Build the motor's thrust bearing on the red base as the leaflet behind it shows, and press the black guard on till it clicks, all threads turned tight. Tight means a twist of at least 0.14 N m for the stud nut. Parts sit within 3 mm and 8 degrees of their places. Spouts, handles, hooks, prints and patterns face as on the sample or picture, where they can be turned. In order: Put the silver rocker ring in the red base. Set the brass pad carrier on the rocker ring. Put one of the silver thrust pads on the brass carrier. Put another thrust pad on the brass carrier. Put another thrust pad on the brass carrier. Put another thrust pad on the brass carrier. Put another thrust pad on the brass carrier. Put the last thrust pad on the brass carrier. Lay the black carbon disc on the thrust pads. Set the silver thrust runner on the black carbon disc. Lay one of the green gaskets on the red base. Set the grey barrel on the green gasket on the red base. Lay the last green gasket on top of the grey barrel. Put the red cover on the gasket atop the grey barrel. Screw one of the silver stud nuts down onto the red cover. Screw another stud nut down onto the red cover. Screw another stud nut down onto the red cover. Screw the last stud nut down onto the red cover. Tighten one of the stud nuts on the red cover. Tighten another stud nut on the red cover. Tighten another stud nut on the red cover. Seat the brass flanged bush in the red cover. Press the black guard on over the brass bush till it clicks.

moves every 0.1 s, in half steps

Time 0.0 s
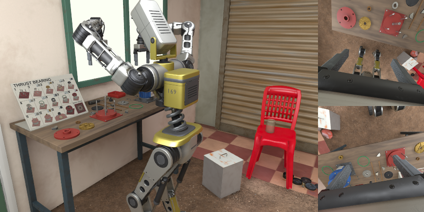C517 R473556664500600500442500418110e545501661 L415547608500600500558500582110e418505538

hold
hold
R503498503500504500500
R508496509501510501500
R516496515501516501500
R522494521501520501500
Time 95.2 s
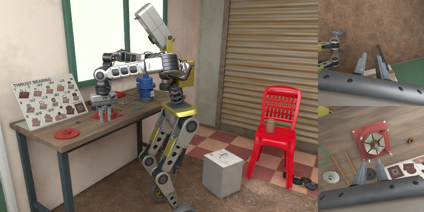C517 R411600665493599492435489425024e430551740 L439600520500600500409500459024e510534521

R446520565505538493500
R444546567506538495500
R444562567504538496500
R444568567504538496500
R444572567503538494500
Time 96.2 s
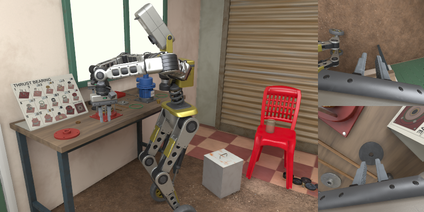C517 R386625695501600500403501475024e435557746 L439600520500600500409500459024e510534521

hold
hold
R500514500500500500540
R500528500500500500540
R500536500500498500540
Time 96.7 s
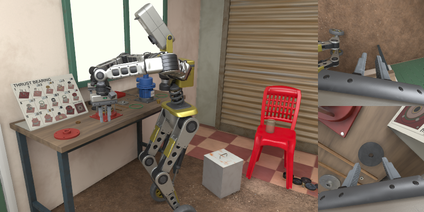C517 R386628695500600500403500475064e435558746 L439600520501600500409500459024e510534521

R500534500499498501540
R500534500499500501500
R500534500
R500536500
R500536500
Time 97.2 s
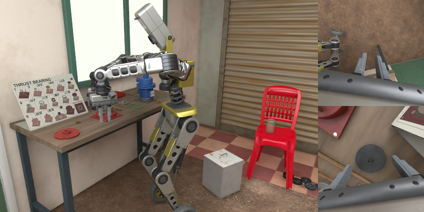C517 R386637695500600500403500475104e434560745 L439600520501600500409500459024e510534521

R500530500
R500522500e496502496
Re497498497
R499502499
hold
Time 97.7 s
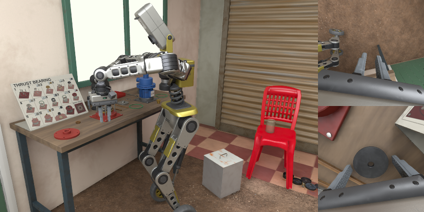C517 R386642695500600500403500475104e433561743 L439600520500600500409500459024e510534521

hold
R500500500500500500471
R503500500
hold
hold
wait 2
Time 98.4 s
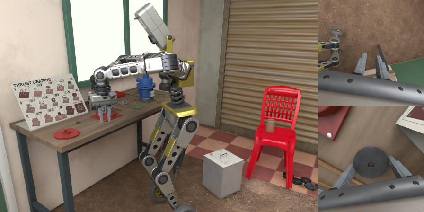C517 R386642695500600500403500475086e433561744 L439600520501600500409501459024e510534521

R502466496
R505432490500498500500
R514408477500492500500
R522404464500488500500
R528406453500486500500
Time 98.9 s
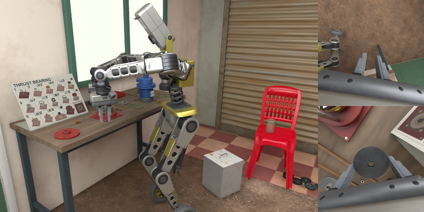C517 R389625690499600500405499470086e434557745 L439600520501600500409501459024e510534521

R534412445501484499500
R539418435501482499500e478476479 Le500502500
R542426430500480500500
R545436424500478500500
R548448419499476499500
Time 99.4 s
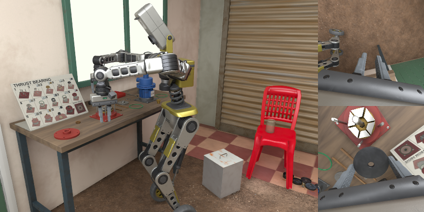C517 R399604673499600500411499454086e429552739 L439600520501600500409500459024e510534521

R551468413500476497500
R551490413501476499500
R542516433500480500500
R526530457497488500500e483504467
R511524482499494499500
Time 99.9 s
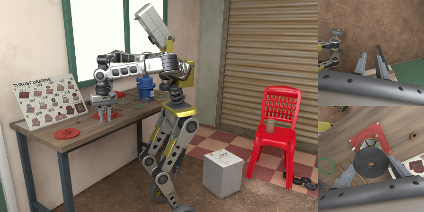C517 R410604655500600500421500438086e420551726 L439600520501600500409501459024e510535521

hold
R500502500
hold
hold
hold
R500508500
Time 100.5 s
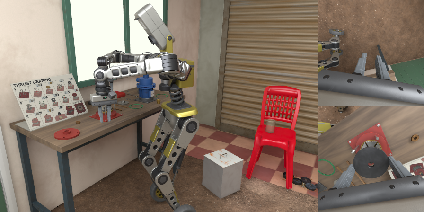C517 R411605654500600500422500437086e420551726 L439600520500600500409500459024e510535521

R500516500499500501500
R500526500
R500532500
R500550500
R500566500
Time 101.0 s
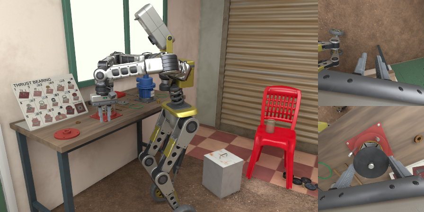C517 R411613654500600500422500437086e420555726 L439600520500600500409500459024e510535521

R500570500
R500562500
R500546500
R500526500
R500510500
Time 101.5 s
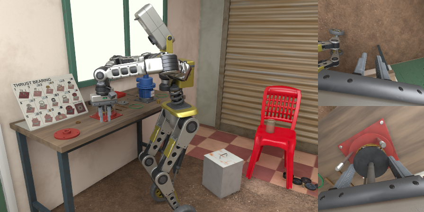C517 R411627654500600500422500437086e420561725 L439600520501600500409500459024e510535521

hold
hold
R500502500500500500510
R500502500500500500507
hold
